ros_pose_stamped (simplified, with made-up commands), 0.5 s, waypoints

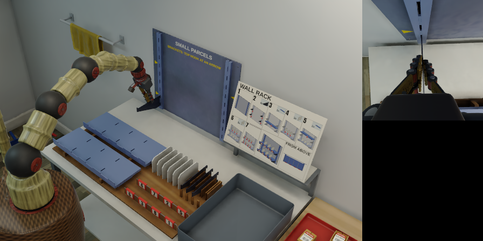R 726 555 126, 31 14 -94, 42 -91 0, 3. Camera 93 -1260 1425, 33 73 -60, 91 -41 1
pose: {position: {x: 0.7262, y: 0.5553, z: 0.1257}, orientation: {x: -0.962, y: -0.210, z: -0.170, w: 0.035}}
gripper: {position: 0.0026}

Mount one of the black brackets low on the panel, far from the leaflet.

pose: {position: {x: 0.7325, y: 0.5595, z: 0.1153}, orientation: {x: -0.964, y: -0.210, z: -0.160, w: 0.037}}
gripper: {position: 0.0000}
